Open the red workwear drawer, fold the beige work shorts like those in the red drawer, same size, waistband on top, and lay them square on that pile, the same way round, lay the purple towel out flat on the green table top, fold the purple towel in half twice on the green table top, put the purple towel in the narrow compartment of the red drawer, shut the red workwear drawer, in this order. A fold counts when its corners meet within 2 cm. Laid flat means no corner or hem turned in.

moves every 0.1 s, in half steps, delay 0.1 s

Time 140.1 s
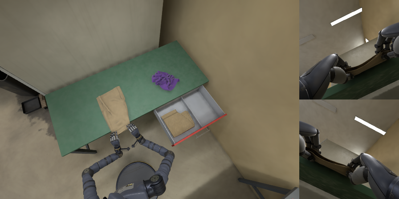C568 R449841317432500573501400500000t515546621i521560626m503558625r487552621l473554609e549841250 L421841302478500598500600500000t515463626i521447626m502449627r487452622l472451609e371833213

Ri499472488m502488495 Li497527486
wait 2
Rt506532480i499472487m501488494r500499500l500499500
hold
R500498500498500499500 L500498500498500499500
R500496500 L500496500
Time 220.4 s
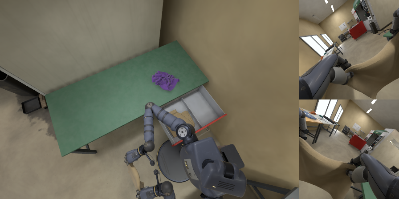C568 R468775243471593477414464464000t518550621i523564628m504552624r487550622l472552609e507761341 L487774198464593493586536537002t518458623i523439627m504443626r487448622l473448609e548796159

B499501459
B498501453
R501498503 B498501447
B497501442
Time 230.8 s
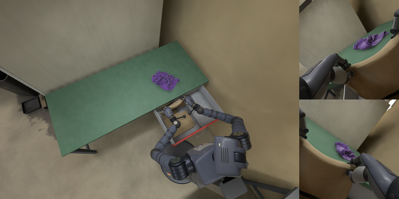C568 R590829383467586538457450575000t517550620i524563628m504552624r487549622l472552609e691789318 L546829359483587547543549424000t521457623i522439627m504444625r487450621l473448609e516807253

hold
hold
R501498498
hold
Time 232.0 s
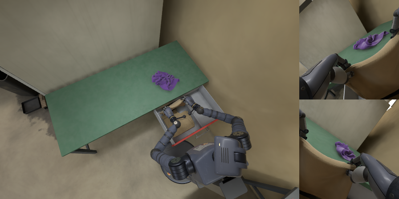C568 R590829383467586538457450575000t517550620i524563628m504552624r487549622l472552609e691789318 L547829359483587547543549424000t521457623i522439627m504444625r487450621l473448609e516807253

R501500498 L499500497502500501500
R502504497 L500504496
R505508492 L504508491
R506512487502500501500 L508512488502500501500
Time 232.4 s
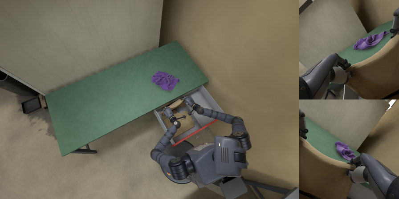C568 R590830382467587538457451575000t517550620i524563628m504552624r487549622l472552609e692789317 L547830358483587547543550424000t521457623i522439627m504444625r487450621l473448609e516807252

R509514482 L509514482
R512516477503500502500e513506480 L512516477502500501500
R515516474 L515516474502500501500
R516514472 L516512472502500501500
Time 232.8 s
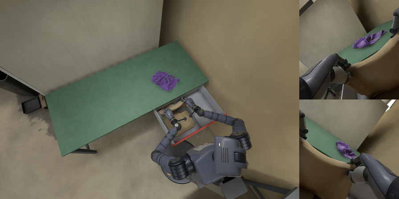C568 R592834378466585539457449574000t517550620i524563628m504552624r487549622l472552609e694791313 L549834354482586548542551425000t521457623i522439627m504444625r487450621l473448609e517808248

R516510472 L515510469502500501500
R516508472502500501500 L514510471e501504484
R516510472 L516512472502500501500e500504486
R514512471 L515510474
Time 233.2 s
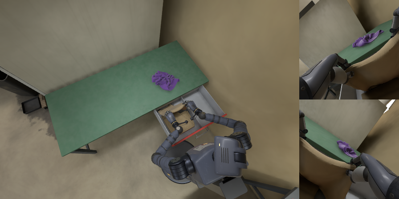C568 R596836372466585540458448574000t517550620i524563628m504552624r487549622l472552609e697791308 L553836347482585549542552426000t521457623i522439627m504444625r487450621l473448609e518810244

R513514473 L515514474
R515516474 L515516474498500499500
R514518475497500501500 L515518474497500498500
R514518475 L514518475
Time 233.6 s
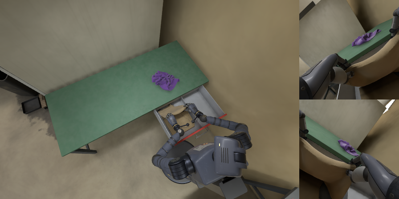C568 R599839366466585539458448574000t517550620i524563628m504552624r487549622l472552609e700792303 L556839342482586548542551425000t521457623i522439627m504444625r487450621l473448609e519811240

R512520477497500498500 L512520477498500499500
R512520477 L511520479498500499500
R510518480 L509516482498500499500
R507514485 L507514485
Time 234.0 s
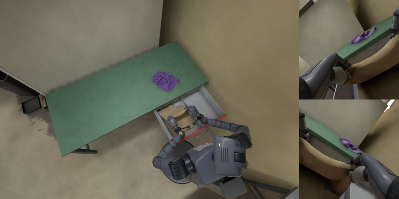C568 R601844362466586538457450575000t517550620i524563628m504552624r487549622l472552609e702793299 L558844337483586548542550425000t521457623i522439627m504444625r487450621l473448609e521811237

R505510492498500499500 L505510489498500499500
R503506495 L504506493
Re500496504
hold
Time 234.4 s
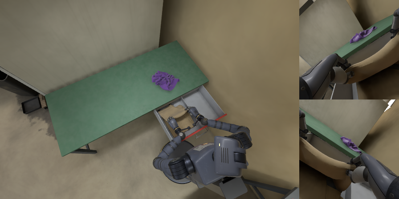C568 R602845360467587537457451576000t517550620i524563628m504552624r487549622l472552609e702793299 L559845336483587547543549424000t521457623i522439627m504444625r487450621l473448609e521811236

L498500499
hold
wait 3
R501500498 L501500498
R503504495498500499500 L503502495498500499500
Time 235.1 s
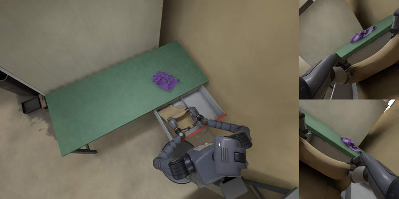C568 R602845360467587537457451575000t517550620i524563628m504552624r487549622l472552609e702792299 L559845336483587547543549424000t521457623i522439627m504444625r487450621l473448609e521811235

R504508491 L507506490496500500500
R506510487497502498500 L506510487496500500500
R509514482493502496500 L509514482495500497500
R511518479492500495500 L511518479493500496500e500500493
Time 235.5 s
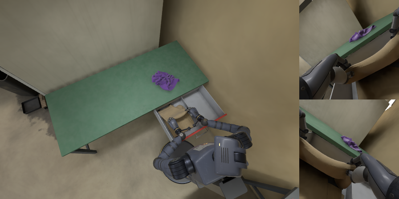C568 R603847358468588536457453577000t517550620i524563628m504552624r487549622l472552609e703792298 L560847334484588545543547423000t521457623i522439627m504444625r487450621l473448609e522812234

R512518477492500497500 L512520477492500495500e500500493
R512518477492500497500 L511520479492500495500e503502492
R512520477492500495500 L512518477492500495500
R512520477492500495500 L512518477492500495500
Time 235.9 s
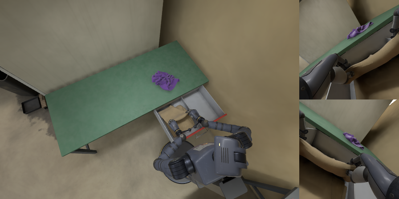C568 R606851353471591530455459579000t517550620i524563628m504552624r487549622l472552609e704791297 L563852329487591539545541420000t521457623i522439627m504444625r487450621l473448609e522812232

R512520477492500495500 L512518477491500496500
R512518477492500495500 L512520477491500496500
R512518477489500495500 L512520477490500493500
R512518477487500494500 L512518477488500492500
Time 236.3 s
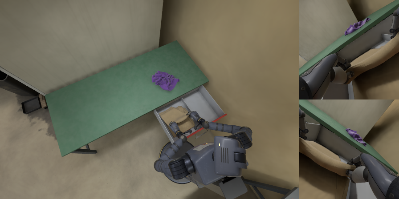C568 R609856348474594524454466582000t517550621i524563628m504552624r487549622l472552609e705790297 L565856324490594533546534418000t521457623i522439627m504444625r487449621l473448609e524812230

R511518479488500492500 L511518479488500492500
R511520479488500492500 L511518479487500494500
R512518477488500492500 L512518477487500494500
R512518477487500494500e504490512 L512518477488500492500t501462476
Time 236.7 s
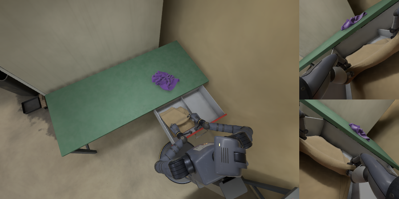C568 R611860343479597516452476584000t517550621i524563628m504552624r487549622l472552609e706789297 L568860319495597525547524415000t521457623i522439627m504444625r487449621l473448609e525812228

R511518479485500493500 L511518479487500491500
R510516480487500491500 L510516480485500493500e498500499
R509514482487500491500 L509514482487500494500e499500502
R509510487490500493500 L507510485490500493500
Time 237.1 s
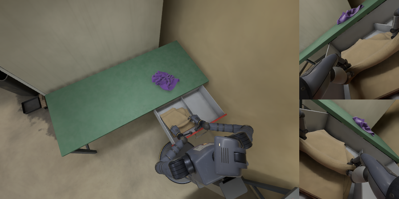C568 R614864338485599507451487586000t517550621i524563628m504552624r487549622l472552609e706788300 L571864314500599515548513413000t521457623i522439627m504444625r487449621l473448609e525812227

R507506490493500496500 L505506489493500496500
R503504492 L504504493495500497500
R502502497498500499500
hold
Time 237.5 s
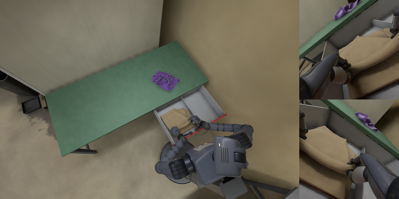C568 R615865336487599503451491587000t517550621i524563628m504552624r487549622l472552609e706787301 L572866312503599511549508413000t521457623i522439627m504444625r487449621l473448609e526812227

hold
hold
R501500498498500499500 L502500497
R503500495 L503500495498500499500
R504502491497500498500 L505502492495500497500
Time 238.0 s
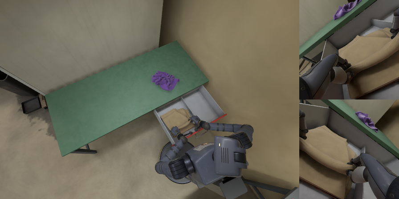C568 R615866336488599502451492587000t517550621i524563628m504552624r487549622l472552609e707787301 L572866312503599511549508413000t521457623i522439627m504444625r487449621l473448609e526812227

R507502485495502497500 L505502489495500497500
R510502485493502496500 L506502487495502497500
R510502485492502497500 L508502488493502496500
R507502490494500498500 L507502490
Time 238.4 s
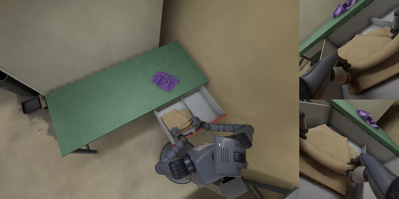C568 R617866333490599498452497587000t517550621i524563628m504552624r487549622l472552609e707786301 L573866309506600507548503412000t521457623i522439627m504444625r487449621l473448609e526812226

R504500493497500498500 L503500495496500500500
L502500497
hold
R500500500
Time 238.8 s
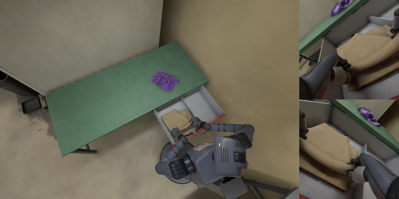C568 R618866332491599496452499588000t517550621i524563628m504552624r487549622l472552609e708786301 L574866308506600504548501412000t521457623i522439627m504444625r487449621l473448609e526813226

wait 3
R501500498498500499500t504527483i495470487m500492495r500501500 L501500498498500499500t500466479i497527488m500510494r500499500l500499500
R500500496495500497500t501512494i496479492m500498498r500505500l500504500 L501500498495500497500t497481491i498517494m500505497r500496500l499496500
R500500496492500495500t499487502i497496497m500509500r500511500l499511500 L502500497492500495500t495505500i499501498m500494500r500488500l500492500
R503500495489500495500t499486504i497495498m501506501r500508500l500509500 L502500494492500495500t494508501i499502499m501497500r500492500l500492500
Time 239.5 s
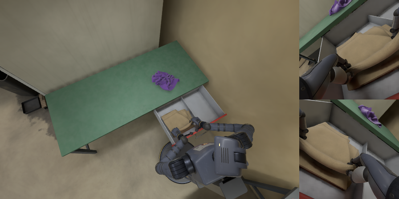C568 R618866331493599493452503588000t516547621i523564627m504554624r487554622l472556609e707786302 L575866308508600501548497412004t520460624i522439626m503442625r487444621l472444609e526813226

R504498493489500495500t498476504i497503498m501515502r500512500l500510500 L502498494490500493500t494516501i499493499m501489500r500490500l500490500
R504498493490500493500t500485502i499501499m500509502r500505500l501505500 L502498494490500493500t496509500i499497499m501495500r500497500l500495500
R503498495490500493500t500484500i499509498m500515500r500510500l500509500 L503498495490500493500t497514499i500490499m500490500r500491500l500491500
R503498495489500495500t500498500i500504499m500507500r500504500l500504500 L503498495489500495500t500503500i500497500m500498500r500496500l500495500
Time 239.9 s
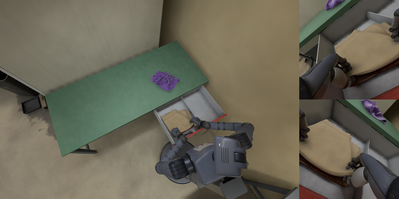C568 R619866330497599485452512587028t515524625i521566625m504568626r487565622l473567609e707785305 L575866306513599494547488413026t514475624i521434625m505433625r487435621l473434609e526813227

R503498495489500495500t500497500i499509499m500507500r500508500l500508500 L503498495489500495500t501505500i500494500m500494500r500492500l500491500
R503498495490500493500i500506500m500502500r500506500l500506500 L503498495489500495500i500496500m500496500r500494500
R502498494490500493500i501503501 L502498494488500492500t501502500
R502498494488500492500t500498500r500503500l500503500 L503498492488500492500t501502500i500497500m500498500l500498500e493500510
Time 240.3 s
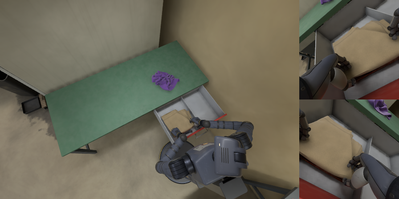C568 R620866328501597477453520586038t515521625i521574625m504574625r487573622l473575609e706784307 L576866305517597486547479414037t515479624i521428625m504427625r487427621l472425609e526813228

R504498493488500492500 L503498492489500495500r500499500
R504498493489500495500t500498500i500501500m500501500l500502500 L504498493489500495500t500502500m500498500r500499500l500498500
R504498493489500495500r500501500 L503498495490500493500r500499500
R504498493490500493500 L504500493490500493500i500499500r500499500
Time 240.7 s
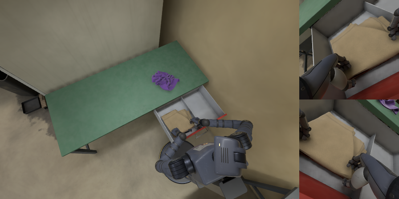C568 R621865326505595469454530584040t514519625i521575625m504575625r487575622l473577610e705784309 L577865303521595478546470416040t515481624i521426625m504425625r487425621l472423609e526813230

R502498494492500495500 L503500495492500495500l500499500
R500500496493500496500 L502498497495500497500
R501500498 L501498498497500498500
L501500498
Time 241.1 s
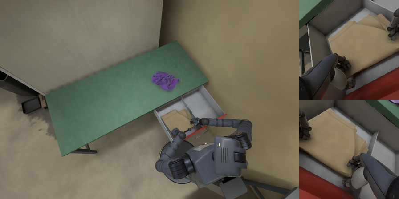C568 R621865325508593465455535582041t514519625i521575625m504575625r487575622l473577609e704784310 L578865302524593474545465418041t515481624i521425625m504425625r487425621l472422609e526813230

hold
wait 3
R500502500
hold
hold
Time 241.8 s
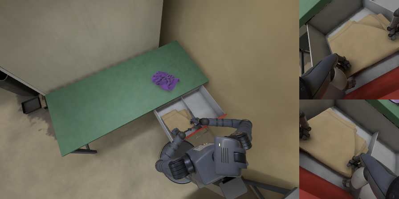C568 R621865325508593465455535582041t514519625i521575625m504575625r487575622l473577609e704784310 L578865302524593473545465418041t515481624i521425625m504425625r487425621l472422609e526813230

hold
R500494500 L500494500
R500486500502500501500 L500486500502500501500
R499472502503500502500 L499472502503500502500
R498458503503500502500e511480509 L498460503503500502500
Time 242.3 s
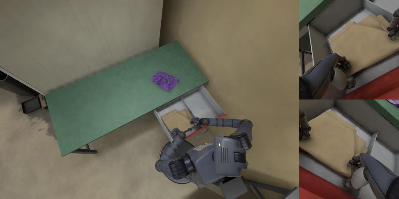C568 R621862326507594466455534582041t514519625i521575625m504575625r487575622l473577609e705783310 L578862302524594474545466417041t515481624i521425625m504425625r487425621l472422609e526813230

R496444509505500503500e513474513 L495444508505500503500
R494434513507500504500 L491434513507500504500
R491430518507500504500 L491430518507500504500
R488430523505500503500 L489430524505500503500
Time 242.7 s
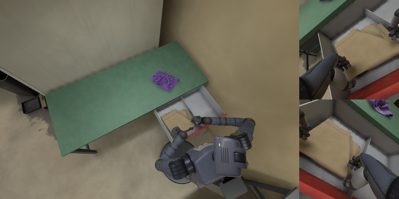C568 R620849329505595470454528584041t514519625i521575625m504575625r487575622l473577609e708777313 L576849305521595479546471416041t515481624i521425625m504425625r487425621l472422609e526813233

R484432528505500503500 L487432527505500503500e495498537
R482434531507500504500 L482436531507500504500
R480438535508500503500 L480438535508500505500
R479442536508500503500 L479440536508500505500
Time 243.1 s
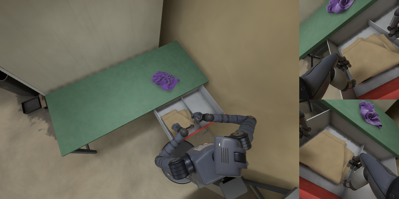C568 R616835335502597475453523585041t514519625i521575625m504575625r487575622l473577609e707774317 L572835311518597484547477415041t515481624i521425625m504425625r487425621l472422609e525812241

R477444540508500505500 L478442541507500504500
R477448542508500505500 L477448542507500504500
R479456539507500504500 L481458537507502504500
R482468531505500503500 L482468531505500503500
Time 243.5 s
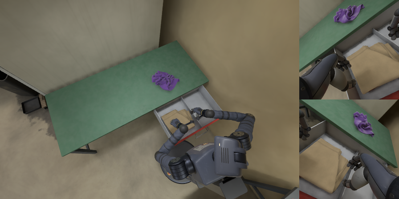C568 R611824344499598481453517586041t514519625i521575625m504575625r487575622l473577609e704773321 L568824320515598489547483413041t515481624i521425625m504425625r487425621l472422609e525810250

R487478520 L489478521504500500500
R492488512 L492488512
R497494505 L497494505502500501500
hold
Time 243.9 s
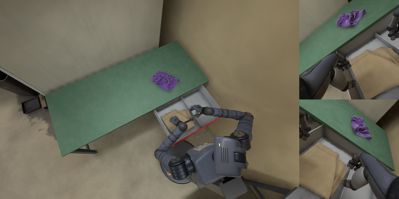C568 R609821347498598482453515587041t514519625i521575625m504575625r487575622l473577609e703773323 L566821323514599491547485413041t515481624i521425625m504425625r487425621l472422609e524809253

hold
hold
B504500500
B514500500
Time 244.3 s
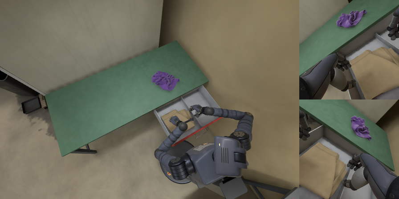C568 R609820348498598482453515587041t514519625i521575625m504575625r487575622l473577609e702773324 L566820324514599491547486413041t515481624i521425625m504425625r487425621l472422609e524809254

B528500501
R497504508500500500500 B542500501
B552500501
B558500501
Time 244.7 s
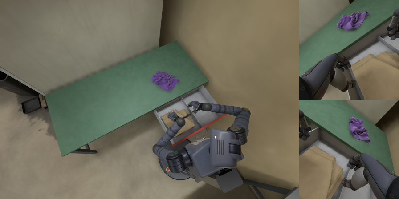C568 R603821363498598482452514587041t514519625i521575625m504575625r487575622l473577609e696773339 L560820339514599491548486413041t515481624i521425625m504425625r487425621l472422609e518809269

B559500501
B556500501
B548500501
B536500501
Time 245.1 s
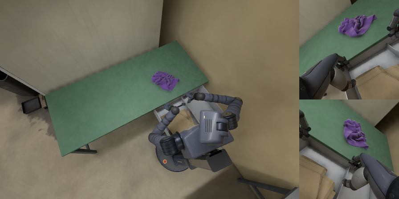C568 R594821386498598482452515586041t514519625i521575625m504575625r487575622l473577609e688773361 L551821361514599491548485413041t515481624i521425625m504425625r487425621l472422609e510809290

B521500500
hold
hold
hold
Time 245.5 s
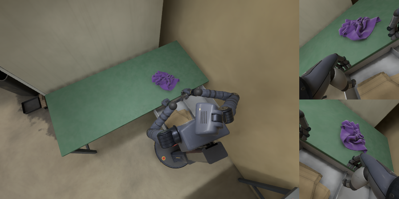C568 R592821390498598482452515586041t514519625i521575625m504575625r487575622l473577609e686773366 L549821366514599491548485413041t515481624i521425625m504425625r487425621l472422609e508809296

hold
hold
hold
hold
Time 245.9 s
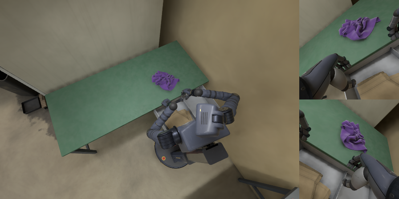C568 R592821390498598482452515586041t514519625i521575625m504575625r487575622l473577609e686773366 L549821366514599491548485413041t515481624i521425625m504425625r487425621l472422609e508809295

hold
hold
hold
R500498504 L498498506500502500500
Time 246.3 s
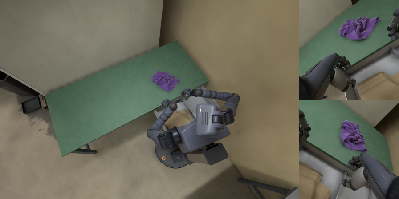C568 R592821390498598482452515587041t514519625i521575625m504575625r487575622l473577609e686773366 L549821366514599491548485413041t515481624i521425625m504425625r487425621l472422609e508809295

R500496512504500500500 L500494512502506501500
R500494522507498500500 L499486523502510504500
R499492531510498499500 L498482537503514507500
R501488543513498501500 L498478551505520508500e481478547
